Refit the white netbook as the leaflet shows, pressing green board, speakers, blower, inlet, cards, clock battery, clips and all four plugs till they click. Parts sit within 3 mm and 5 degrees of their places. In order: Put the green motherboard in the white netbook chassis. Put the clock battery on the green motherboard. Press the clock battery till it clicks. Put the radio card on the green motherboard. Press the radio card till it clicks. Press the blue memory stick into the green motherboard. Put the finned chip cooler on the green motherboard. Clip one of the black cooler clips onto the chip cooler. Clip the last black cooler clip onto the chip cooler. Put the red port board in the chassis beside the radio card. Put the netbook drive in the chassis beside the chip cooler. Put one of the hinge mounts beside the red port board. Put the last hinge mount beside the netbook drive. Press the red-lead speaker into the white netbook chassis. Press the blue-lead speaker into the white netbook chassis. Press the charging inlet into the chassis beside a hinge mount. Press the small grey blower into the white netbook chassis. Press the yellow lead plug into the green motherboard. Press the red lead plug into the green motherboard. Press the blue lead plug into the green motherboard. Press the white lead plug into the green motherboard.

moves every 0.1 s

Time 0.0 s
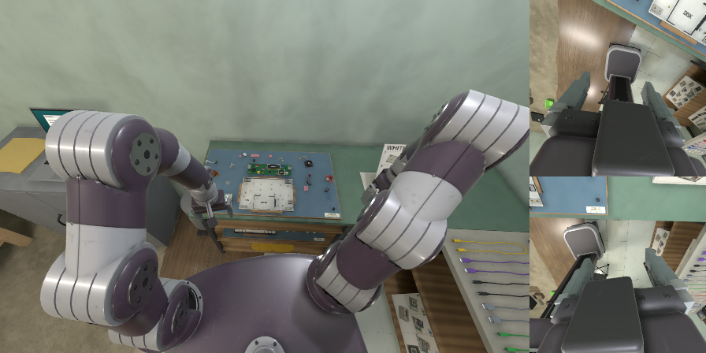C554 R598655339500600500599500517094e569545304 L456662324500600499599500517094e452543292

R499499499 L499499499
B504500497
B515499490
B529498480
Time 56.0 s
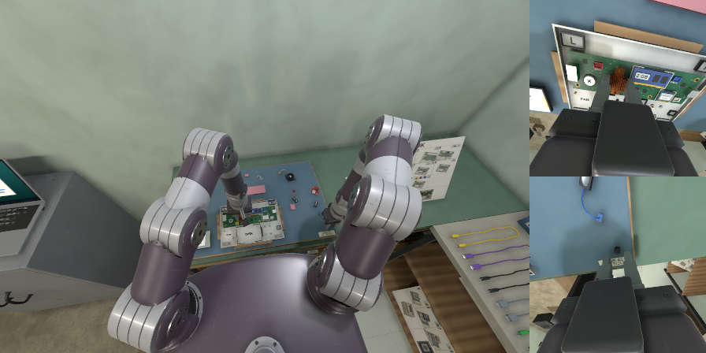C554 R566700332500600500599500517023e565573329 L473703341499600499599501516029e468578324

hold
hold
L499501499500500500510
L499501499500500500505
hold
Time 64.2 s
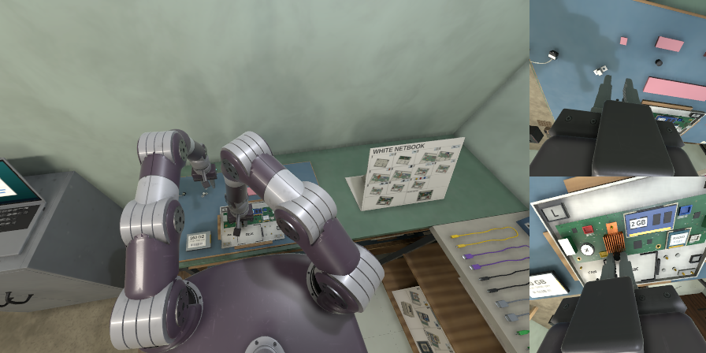C554 R475702334500600500599500517010e489579320 L435694375499600499599501516024e440584329

R501504499
R501505499
R501506499
R501506499
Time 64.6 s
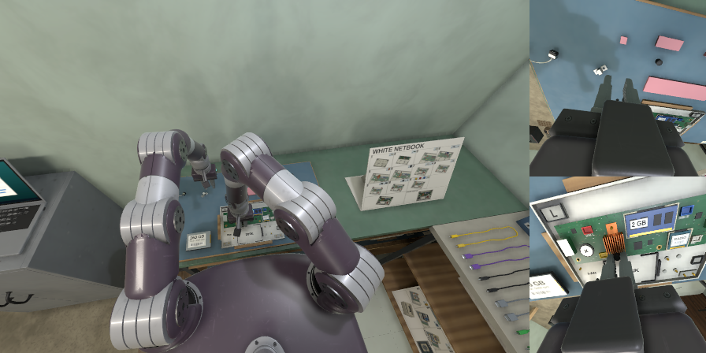C554 R475703334500600500599500517010e489580321 L435694375499600499599501516024e440584330

hold
hold
R501503499
R501500499
hold
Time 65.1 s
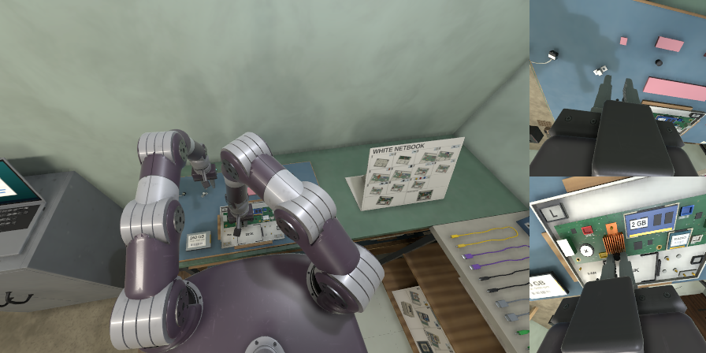C554 R475703334500600500599500517010e489579320 L435694375499600499599501516024e440584329

R501500499500500500510
R501500499500500500505
hold
hold
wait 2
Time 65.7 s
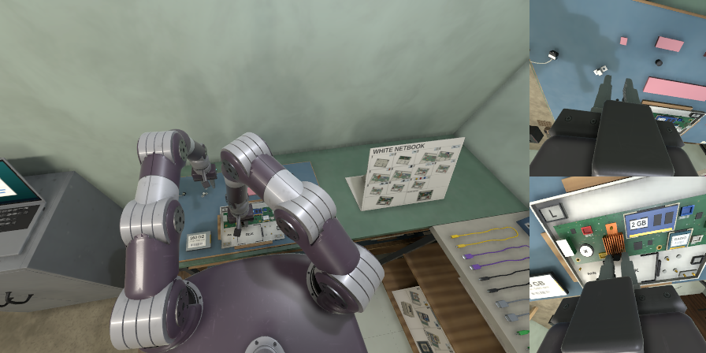C554 R476703334500600500599500517015e489579320 L435694375499600499599501516024e440584329

R501494499 L506500503
R501489500500501500500 L514501509
R505484502500503500500 L526503518
R511482505500507500514 L535505524
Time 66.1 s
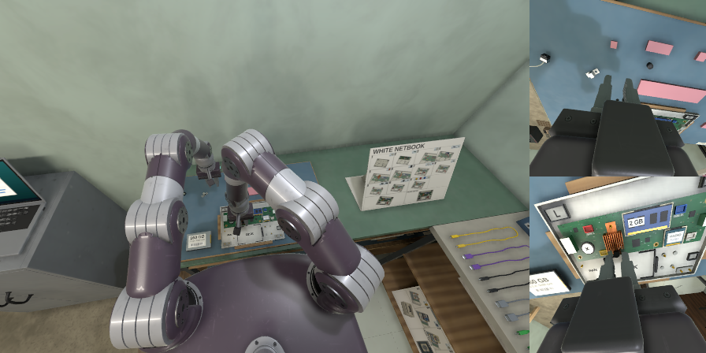C554 R476699334500600500599500515015e491576320 L441694379499600499599501516024e444588331

R524486510500516500500 L536509524
R537493516500525500500 L530512521
R549498523500533500500 L519511513
R558499528500539500500 L509508506
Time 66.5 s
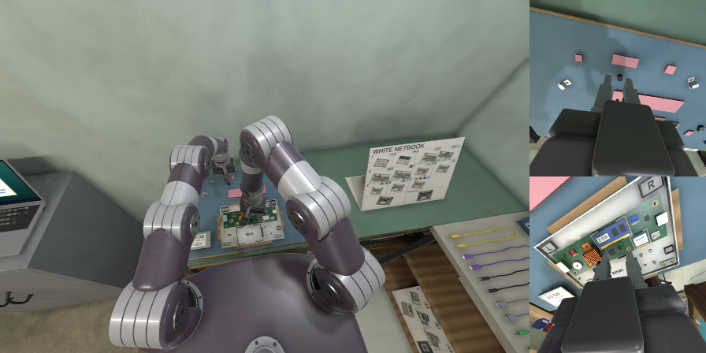C554 R490696342500600500598500480029e502572326 L453699388499600499599501516024e451600333

R563499528500543499500 L503504501
R564500528501544499500
R563500529501543499500
R563499529500543499500
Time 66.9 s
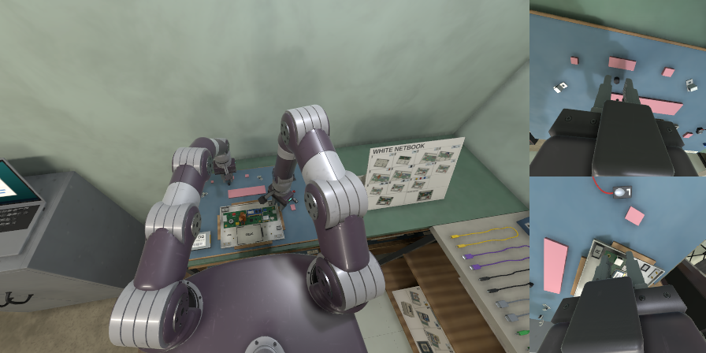C554 R517696354499600500567500426029e522572336 L453700388499600499599501516024e451601333

R564499529500544499500
R563500529501543499500
R559501528501541499500
R555502526500538499500
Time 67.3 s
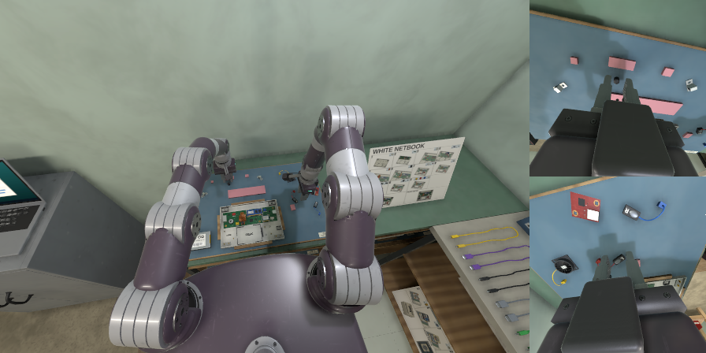C554 R543696367499600500509500400029e543575340 L453700388499600499599501516024e451601333

R544505519500529499500
R530508513501520498500
R516508507501512498500
R505505503
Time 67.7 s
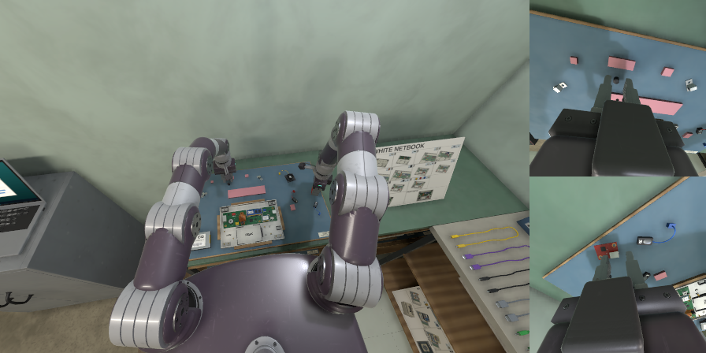C554 R557699374499600500476499403029e552580342 L453700388499600499599501516024e451601333

R501502500
R500500500
hold
hold
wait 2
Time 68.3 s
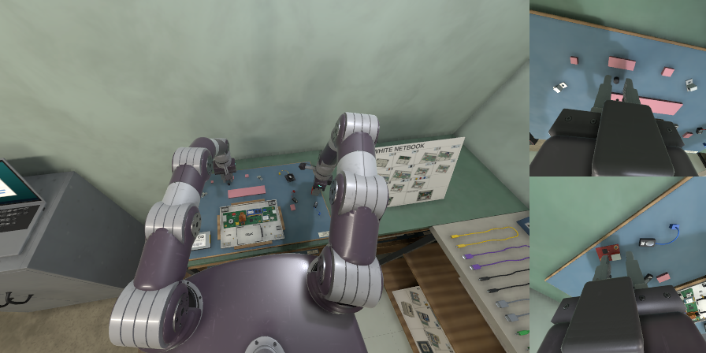C554 R558700374500600500475500403029e552581342 L453700388499600499599501516024e451601333

hold
R498499499 L499499498
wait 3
R499498499
hold
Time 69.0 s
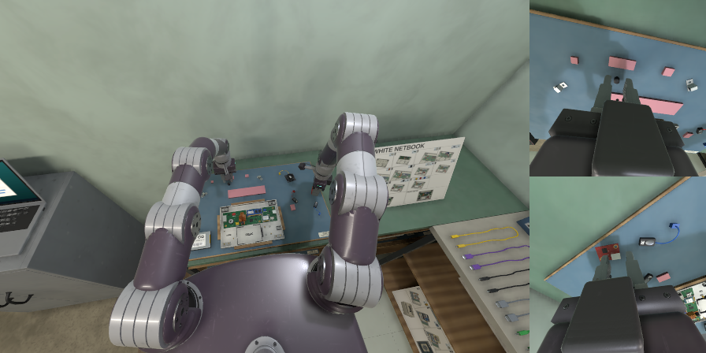C554 R557700374500600500475500403029e552581342 L453700388499600499599501516024e451601333

hold
hold
L499502499
L499506499500500499500
L499510498
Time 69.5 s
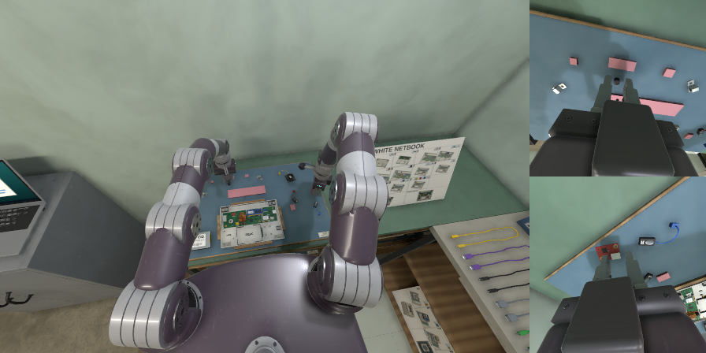C554 R557700374500600500475500403029e552581342 L453701388499600499599501516024e451603333

L499511498
L500509498
L500505499
L500503499
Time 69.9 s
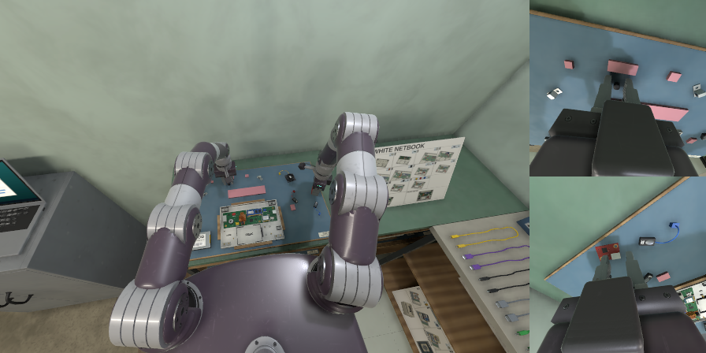C554 R557700374500600500475500403029e552581342 L453706388500600499599500516024e451606333

hold
hold
L499499498500500500476
hold
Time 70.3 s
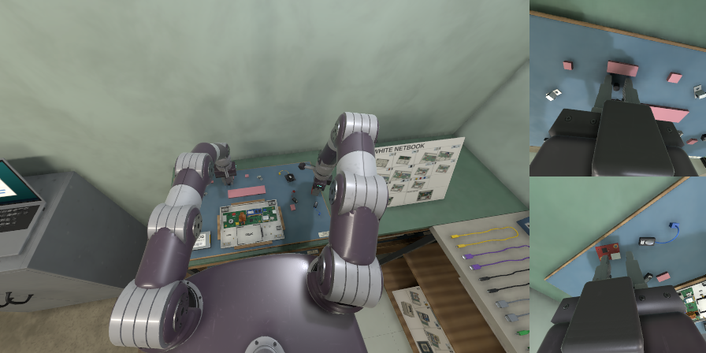C554 R557700374500600500475500403029e552581342 L453706388500600499599500516010e451607333

hold
hold
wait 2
L500494499
L500488498
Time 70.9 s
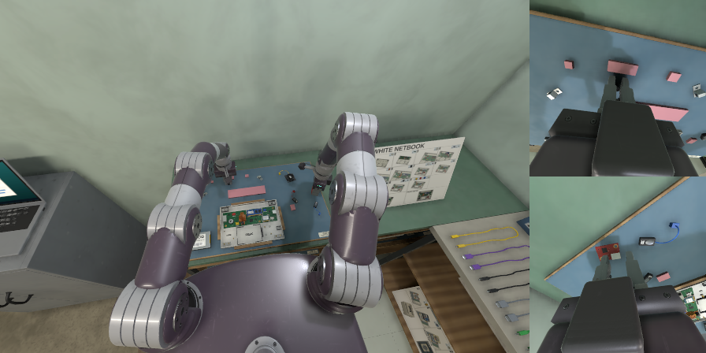C554 R557700374500600500475500403029e552581342 L453705388500600499599500516011e451606333

L502480493
R499499498 L505475486
L511477473
L518485459
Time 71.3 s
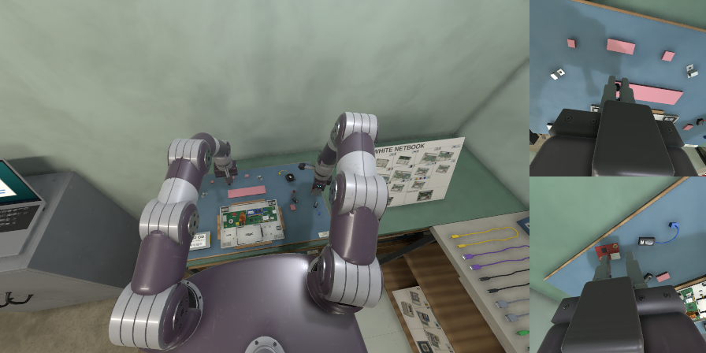C554 R557700374500600500475500403029e552581342 L456697382500600500599500516011e453592331

R500499499 L523492447
L527497440
L526501442
L523505448
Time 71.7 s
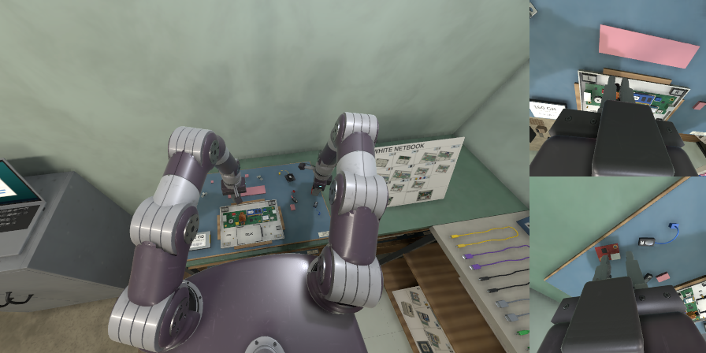C554 R557700374500600500475500403029e552581343 L468696357499600500599501516011e460578325

L516509462
L509511476
L504509488
L501505496
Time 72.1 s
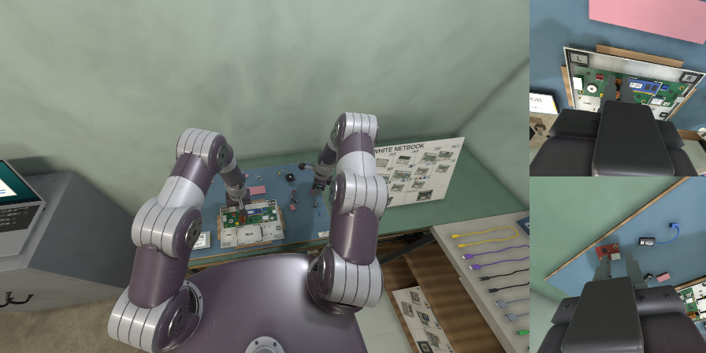C554 R557700375500600500475500403029e552581342 L472700348500600499599500516011e465578323

L500502499
hold
L499499498
hold
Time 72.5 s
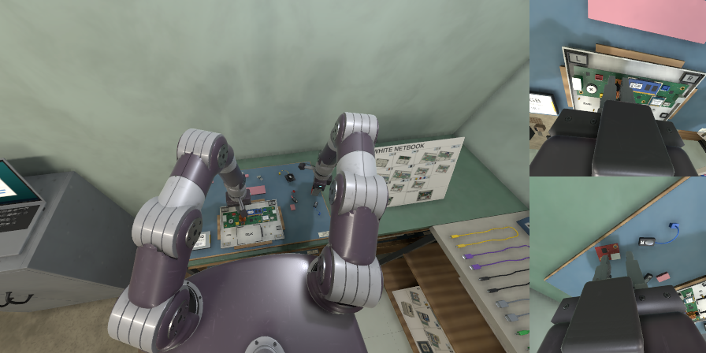C554 R557700374500600500475500403029e552581342 L472700348500600499599500516011e465578323

hold
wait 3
L499500499
L499502499
L500503499
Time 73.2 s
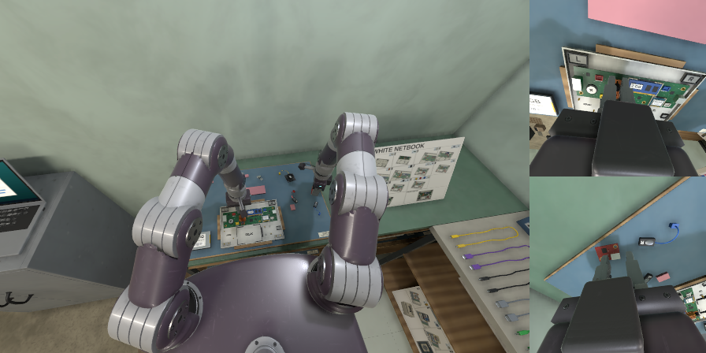C554 R557700374500600500475500403029e552581342 L472701348500600499599500516011e465579324

L500504499
L499504499
L499503499
L499502499
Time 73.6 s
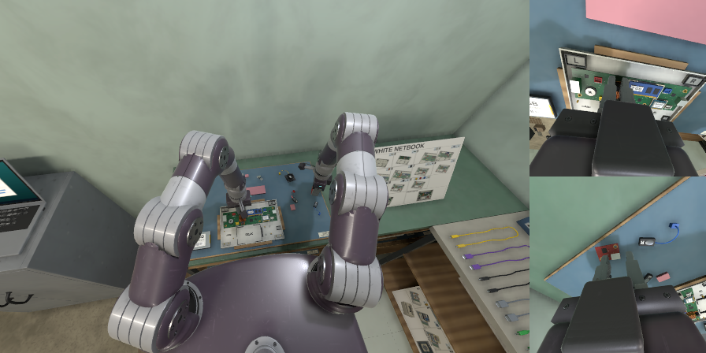C554 R557700374500600500475500403029e552581342 L472703348500600499599500516011e466580324

hold
L499500499
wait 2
L499501499
L499504499
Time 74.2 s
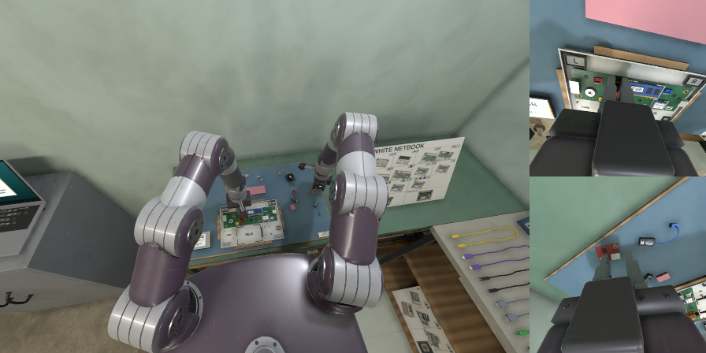C554 R557700375500600500475500403029e552581343 L472703348500600499599500516011e466581324

L499505499
L499506499
L499507499
hold
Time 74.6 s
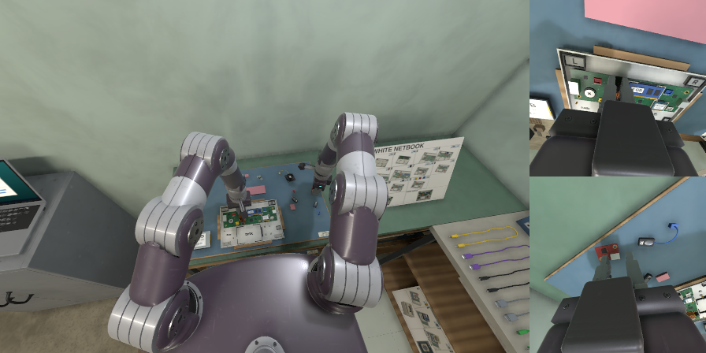C554 R557700375500600500475500403029e552581343 L472704349500600499599500516011e466582325

hold
L499503499
L499501499
L499500499
L499500499500500500510
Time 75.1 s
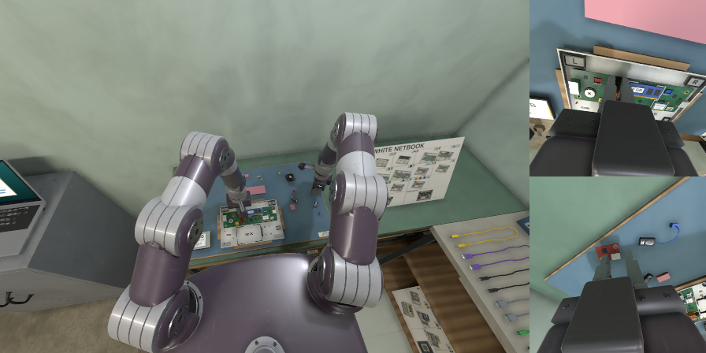C554 R557700375500600500475500403029e552581343 L472704348500600499599500516011e466581325

L499500499500500500505
hold
hold
hold
hold
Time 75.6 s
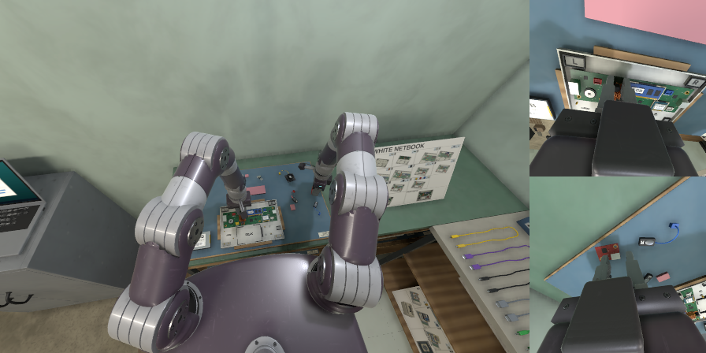C554 R557700374500600500475500403029e552581342 L472704348500600499599500516016e466582325

L499494499
L499489499500501500500
L496484497500503500500
L492481493500508500540
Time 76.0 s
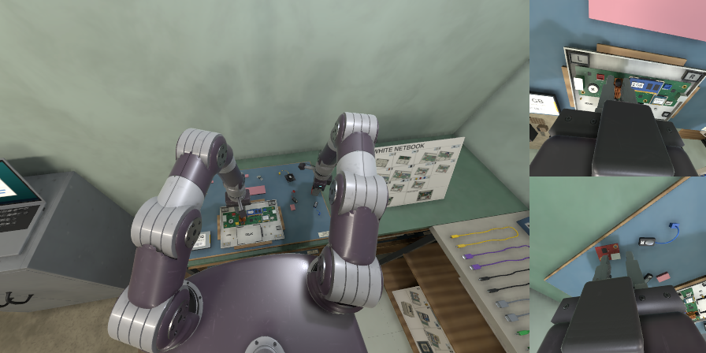C554 R557700374500600500475500403029e552581342 L471700348500600499599500514016e465578323

L483486485500519500540
L473494478500529500540
R499499500 L462498471500539500526
R498499502 L456499466500546500500
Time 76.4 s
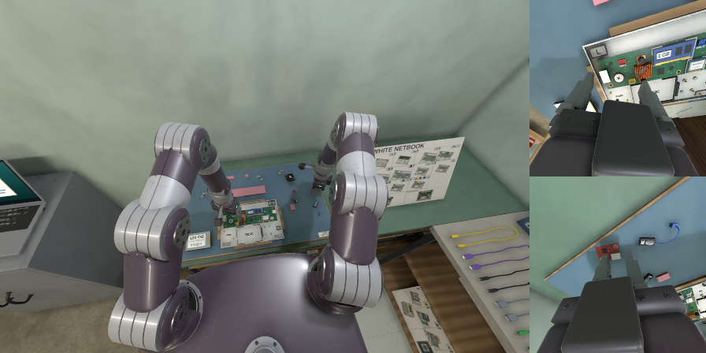C554 R557700375500600500475500403029e552581343 L458696337500600499593499465082e458572321

R498502502 L456500464500547500500
R499505501500499500500 L460500466500544500500
R499508501 L461500467500543500500
R499509501 L461500468499544500500
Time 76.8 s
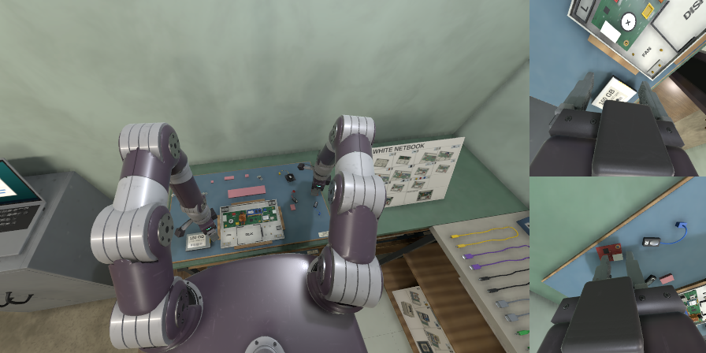C554 R557703376500600500476500403029e552584343 L441697323501600499551499414082e443570319

R499509499 L465500473500538501500
R500507498 L474502479500528501500
R500504499 L485502489500516501500
L493501496500507501500
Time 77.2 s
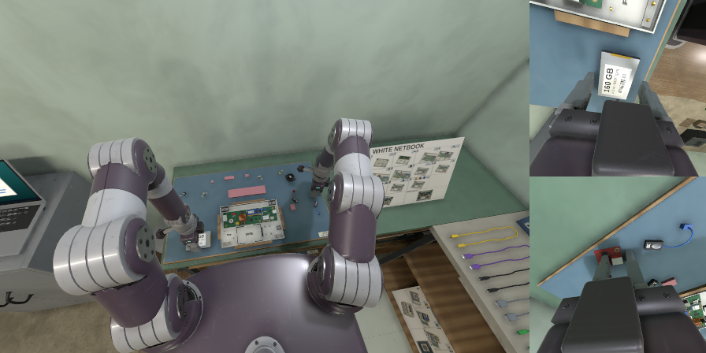C554 R557706376500600500476500403029e552587345 L432698315501600500517499401082e434571309

hold
R500499499500500500477 L499499500
hold
hold
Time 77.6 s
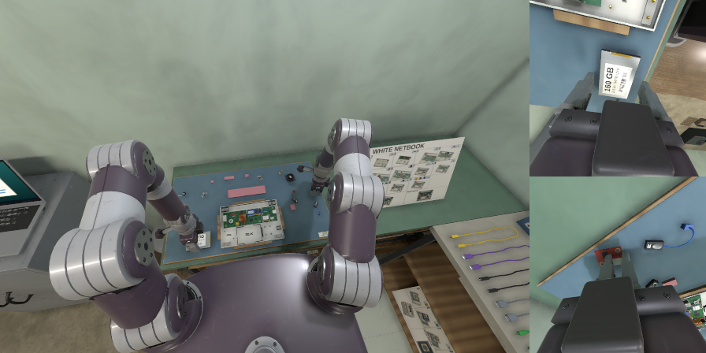C554 R557706376500600500476500403016e552587345 L432698315500600499517499401082e433571308

R500499499
hold
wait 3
R500494499
R498488497
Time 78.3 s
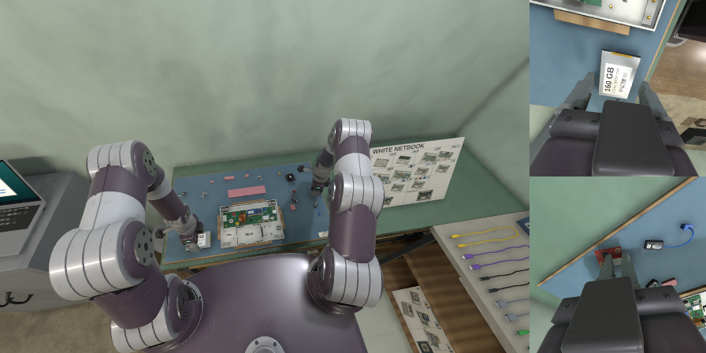C554 R557705376500600500476500403016e552586344 L432698315500600499517499401082e434571307

R492480492500498500500
R483475485500496500500
R471477474500494500500
R461484464500493500500
